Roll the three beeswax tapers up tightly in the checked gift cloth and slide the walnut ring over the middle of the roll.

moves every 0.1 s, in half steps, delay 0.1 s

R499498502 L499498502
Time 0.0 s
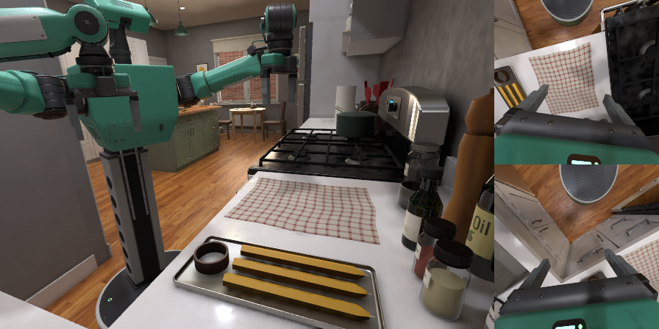C518 R417524389500600501569500572110e334482349 L518512434499600500570501572110e520471527

R499492502 L499492502
R499478502e503482499 L497480501e500484496
R499462502e503464499 L496462503e500464496
R498452504e503456499 L496450503e500454496
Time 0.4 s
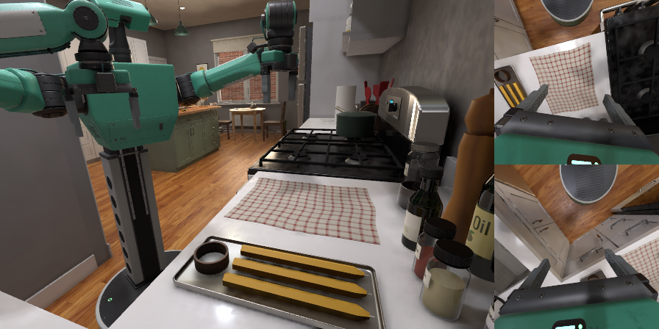C518 R417519389500600501569500572110e334477349 L518507434499600500570501572110e520467527

R496452503e503458499 L498450504e500456496
R497456501e503458499 L499458502e500460496
R499470502e503468499 L499472502e500470496
L499488502
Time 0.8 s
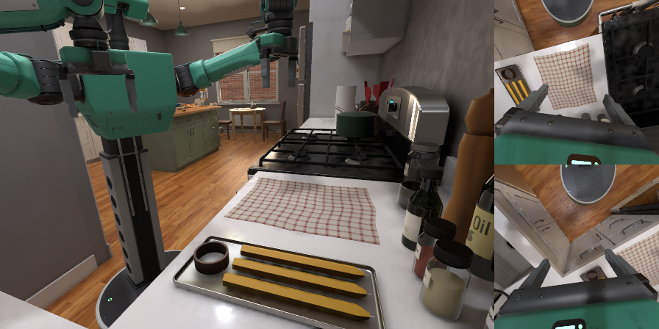C518 R417511389500600501569500572110e334470349 L518499434499600500570501572110e520459527

R499498502
hold
hold
hold
hold
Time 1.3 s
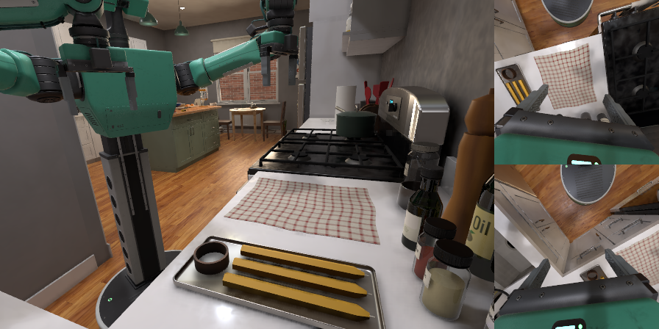C518 R417511389500600501569500572110e334469349 L518499434499600500570501572110e520458527

L496498500499500502500
L489502495496498504500
L479506489491496509500e502504496
L468506484488494514500e502504501
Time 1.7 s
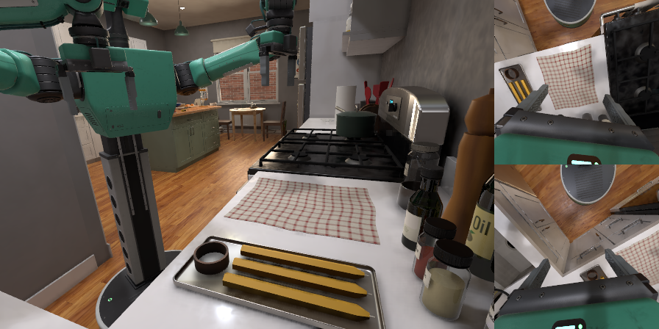C518 R417511389500600501569500572110e334469349 L517499433497600498569504572110e520458527

L458504477486492520500e503508499
L450506470483490525500e503512499
L443504467480486530500e504512502
L434498462479482537500e504514504
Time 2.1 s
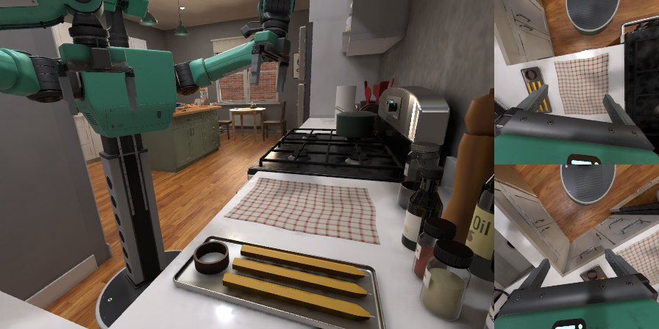C518 R417511389500600501569500572110e334469349 L508501427482597486562522575110e521459528

L427490459478478543500e505516503
L421482456477474549500e506522505
L420470455479470554500e505520507
L421460453482466563500e505520507
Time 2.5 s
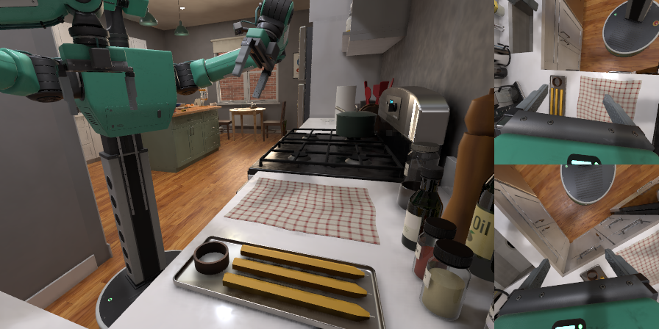C518 R417511389500600501569500572110e334468349 L492498418456583466536551578110e522462529

L428448452484460568500e506524505
L438438453487456574500e506524510
L454430454492454579500e505522512
L473426455498452584500e505522512
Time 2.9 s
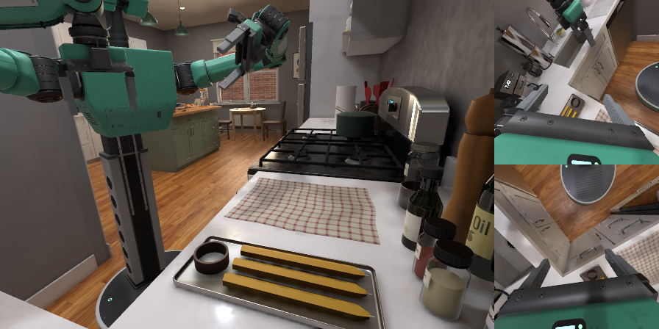C518 R417511389500600501569500572110e334469349 L477485406434545440474562574110e523467532

L493428456502448589500e505524512
L515436461508446591500e506530514
L536450464515446595500e506532514
L556468470518446597500e504528509
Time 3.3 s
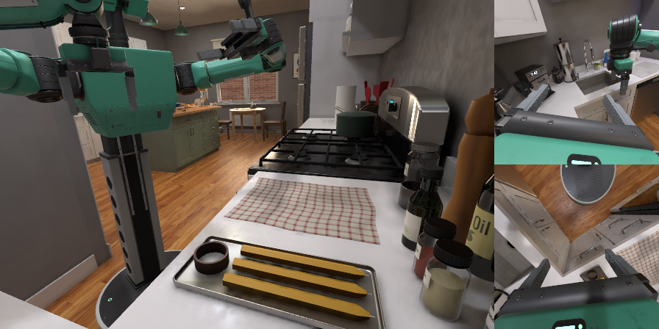C518 R417511389500600501569500572110e334468349 L480472397445508417419519555110e524471535

L570492477522444598500
L579518486527442597500
L582546497533442595500
L579570508536444592500e502522510
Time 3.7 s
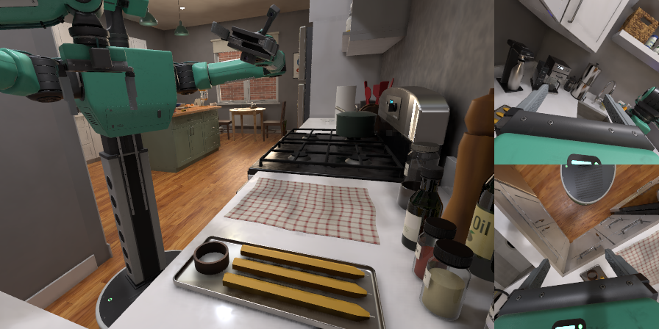C518 R417511389500600501569500572110e334468349 L497475393483501402416448514110e525475539

L569592523538444589500
L559612539543444584500
L544624556544444581500e501518516
L525628571546446573500e500518513
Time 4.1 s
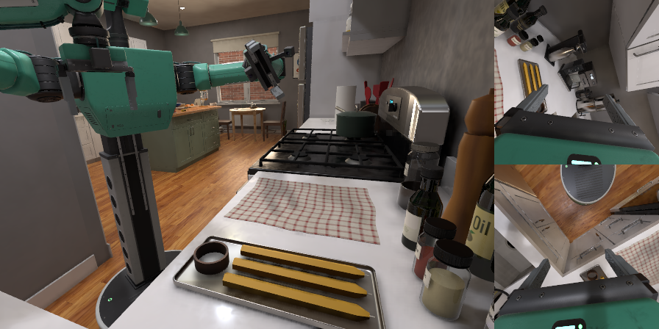C518 R417511389500600501569500572110e334468349 L509495399511526404460413472110e525479542

L508628582550448565500e502518514
L493622593551452559500e500514509
L478612601552454553500e501514512
L468600607553458547500e501514507
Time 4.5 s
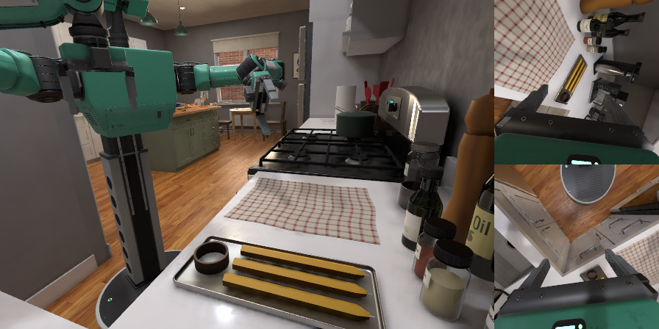C518 R417511389500600501569500572110e334468349 L510522417521566428519425437110e525483546

Re502492501 L464584607552462540500e499512506
L459568607548466533500e499508506
L457558604546472528500e496512507
L459538594542476523500e502506505
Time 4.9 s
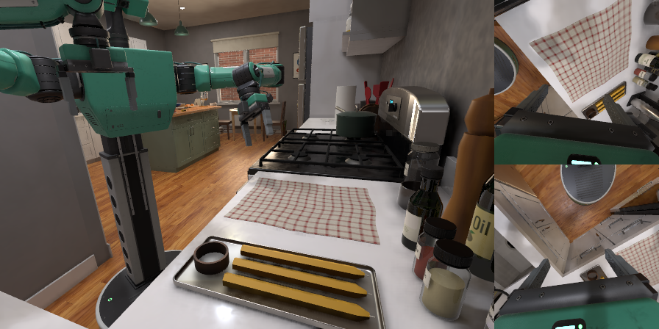C518 R417511389500600501569500572110e334468350 L502540440514591462555461426110e525486549

Re505508498 L462528584538480519500e499506502
L467520575533484514500e500504500
L473514563529488513500e500508500
L477506549522490509500
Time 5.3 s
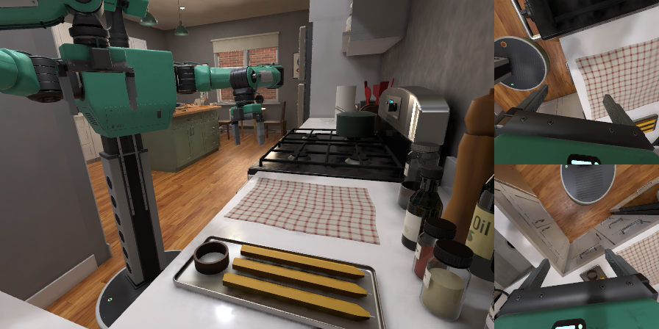C518 R417511389500600501569500572110e334469349 L493547459503600491570492429110e525488551

L484502537515494505500
L488500523510496503500
L495500511
L498500504502500501500
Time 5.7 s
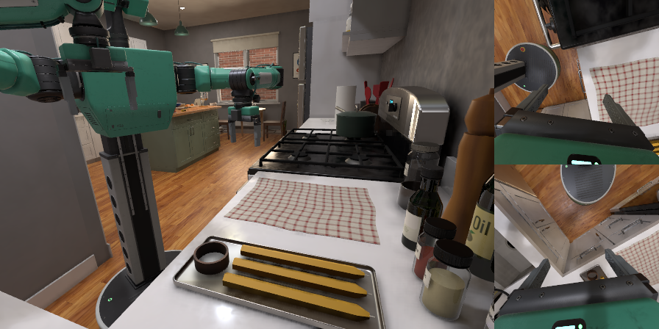C518 R417511389500600501569500572110e334469349 L491547464500600500572500431110e524488551

hold
L498498499
hold
R498498504
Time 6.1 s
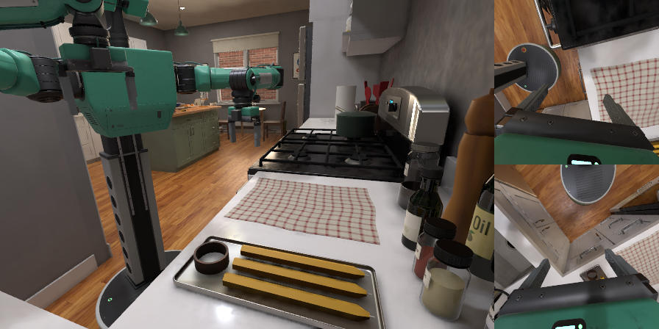C518 R417511389500600501569500572110e334469349 L491548464500600500572500431110e525488551

R499500506503500499500
R502502514510502498500 L499498502
R506504523517502497500
R511504532524504496500e499510497
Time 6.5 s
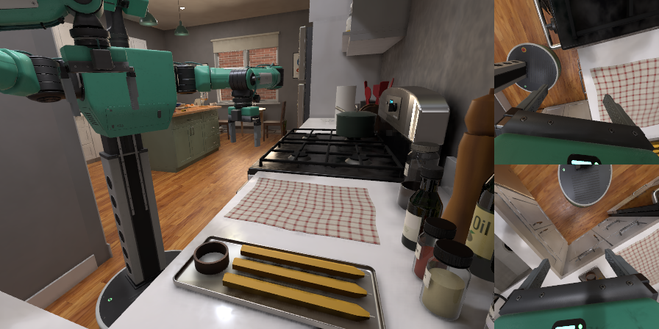C518 R418511391500600506570496571110e334469349 L491548464500600500572500431110e524488551

R513504540531506496500e496508498
R516502548538508495500e496512498
R521496556545510491500e496518498
R529488557550514489500e495522497
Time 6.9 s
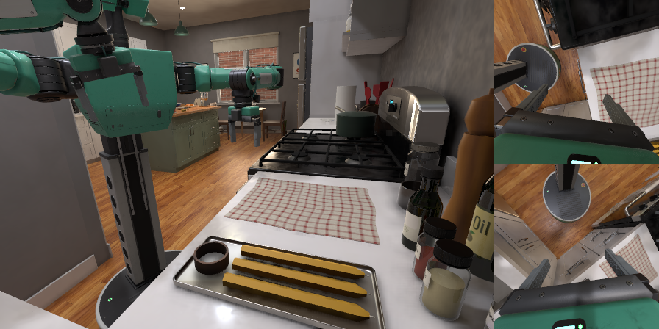C518 R421512400504595530573476564110e333471349 L491547464500600500572500431110e524488551

R534478557556518490500e495524497
R542466555561524490500e495526497
R551456546565530490500e490528497
R560444532570536490500e492530498
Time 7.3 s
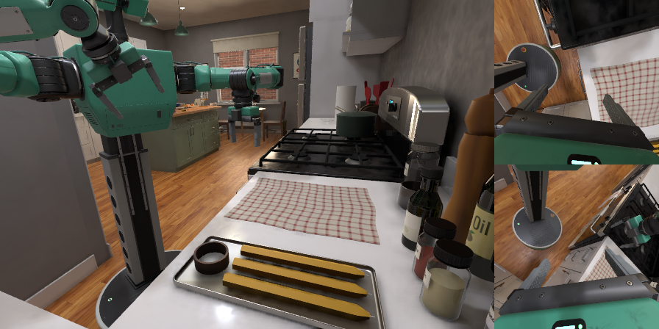C518 R430506411518575564578450536110e332476348 L491547464500600500572500431110e524488551

R568434512573542492500e487532498
R577430485576548496500e487534498
R582432456577556498500e489534499 Le503500499
R587440425577562503500e487532500 Le502498496
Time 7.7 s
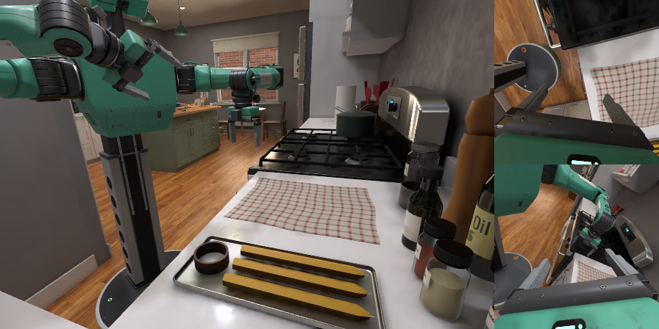C518 R445493411546532583579442479110e329482348 L491547464500600500572500431110e524488551

R588454392577568507500e487534500
R585476359577572512500e488534501
R577502335574576517500e490534502
R564532320571578523500e490532502
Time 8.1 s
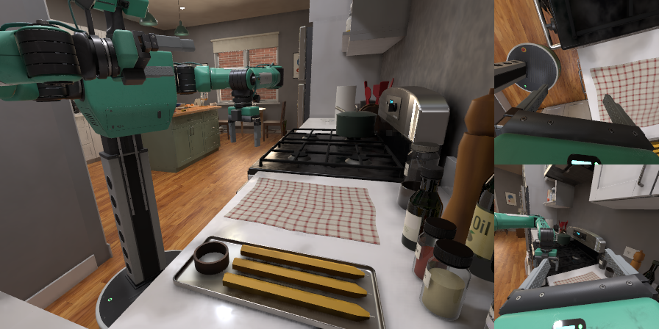C518 R464486386582497557555476420110e326488348 L491548464500600500572500431110e524488551

R546558319564578528500e495530502
R528586328557574533500
R508606338553570538500e504532502
R488628355552566544500e504526502
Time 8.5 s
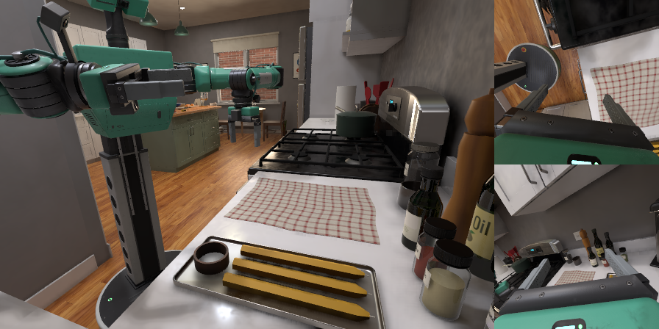C518 R473501348600503504503525403110e325494349 L491547464500600500572500431110e524488551

R465648382551560550500e505530503
R446658408549554554500e505530503
R432656435548546556500e508524502
R428642461543536557500e513516500
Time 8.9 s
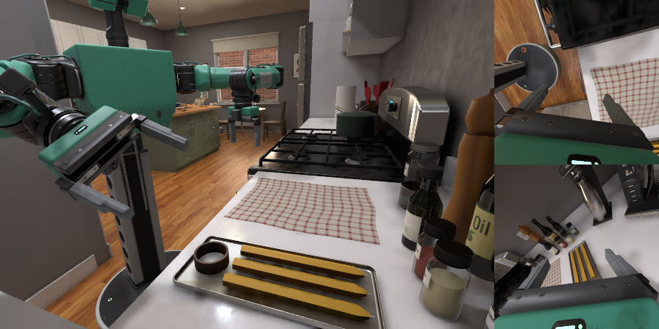C518 R464533325585544472452548427110e325500349 L491548464500600500572500431110e524488551

R432616484534526557500e523510498
R438584498523512556500e529500497
R450552506515500555500e538492495
R457526510510492552500e546486494
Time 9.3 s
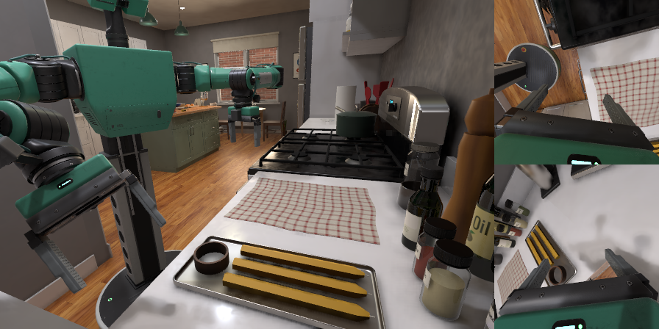C518 R450556321555580475424535446110e327502349 L491547464500600500572500431110e524488551

R463510515510486547500e543484495
R465498516510482543500
R468492520510480538500
R470488520510482534500
